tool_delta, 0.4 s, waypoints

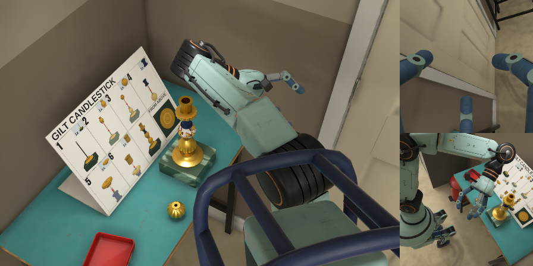R 196 758 719, 85 53 -4, -50 77 -39, 77, tips 0 -53 147, 37 22 147, -37 22 147. Base. Camera 1144, 0 76 65, 100 0 0

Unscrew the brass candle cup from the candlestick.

R465521469475499551477t500515499i486491497m515491497 B500500500
